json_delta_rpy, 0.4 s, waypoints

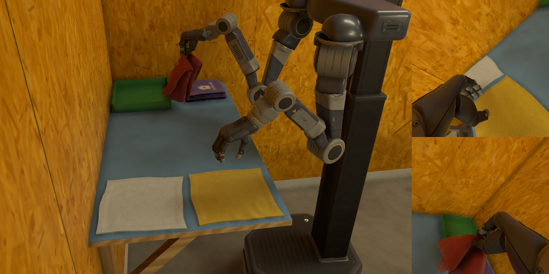R 504 -314 1078, 34 -24 -91, 75 -51 41, 0, tips 15 38 125, 22 51 126, 5 50 126, -13 47 122, -28 49 109. L 378 259 944, 9 0 -100, -100 0 -9, 35, tips 15 -22 124, 21 -72 126, 4 -72 126, -13 -72 121, -28 -74 109. Base. Camera 505 1215 1564, -5 -86 -50, -100 6 -1

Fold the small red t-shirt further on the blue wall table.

{"right": {"position": {"x": -17.7, "y": 31.7, "z": -2.1}, "rotation": {"roll": 1.8, "pitch": 2.1, "yaw": 10.3}, "thumb": {"thumb_x": 4.0, "thumb_y": 35.3, "thumb_z": -17.4}, "index": {"index_x": -2.5, "index_y": -21.3, "index_z": -10.1}, "middle": {"middle_x": 0.3, "middle_y": -10.6, "middle_z": -5.7}, "ring": {"ring_x": 0.1, "ring_y": 0.6, "ring_z": -0.1}, "little": {"little_x": 0.2, "little_y": 0.8, "little_z": 0.0}}, "left": {"position": {"x": -0.2, "y": 0.2, "z": 0.0}, "thumb": {"thumb_x": 0.2, "thumb_y": -0.1, "thumb_z": 0.0}, "middle": {"middle_x": 0.1, "middle_y": 0.6, "middle_z": -0.1}, "ring": {"ring_x": 0.0, "ring_y": 0.3, "ring_z": -0.1}, "little": {"little_x": 0.1, "little_y": -0.2, "little_z": 0.0}}}
